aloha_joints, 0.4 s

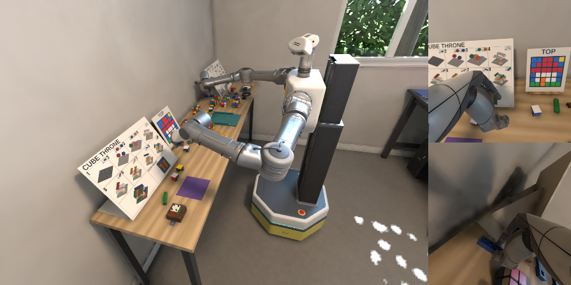R joints 72 47 -71 55 50 -96 103, 783 -493 53, -8 -6 -100, 14 -99 5, 1, tips 16 37 133, 18 61 135, 7 47 74, -11 44 64. L joints 17 85 -6 99 -93 55 -135, 599 431 162, 16 -47 -87, -94 -34 1, 25, tips 14 -22 134, 16 -79 136, 7 -47 80, -11 -43 71. Torso joints 547. Base. Camera 167 1149 711, 29 -77 -56, -95 -30 -7
[0.299, 1.491, -0.110, 1.722, -1.621, 0.954, -2.361, 0.24, 0.014, -0.022, 0.134, 0.016, -0.079, 0.136, 0.007, -0.047, 0.080, -0.011, -0.043, 0.071, 1.251, 0.819, -1.236, 0.960, 0.871, -1.678, 1.796, 0.01, 0.016, 0.037, 0.133, 0.018, 0.061, 0.135, 0.007, 0.047, 0.074, -0.011, 0.044, 0.064, 0.547, 0.000, 0.000, 0.000]

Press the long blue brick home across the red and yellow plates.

[0.302, 1.492, -0.111, 1.721, -1.621, 0.956, -2.361, 0.24, 0.014, -0.021, 0.134, 0.016, -0.079, 0.136, 0.007, -0.048, 0.079, -0.011, -0.043, 0.071, 1.326, 0.854, -1.218, 0.983, 0.895, -1.755, 1.748, 0.00, 0.021, 0.077, 0.113, 0.026, 0.023, 0.112, 0.007, 0.047, 0.069, -0.011, 0.046, 0.060, 0.546, 0.000, 0.000, 0.000]
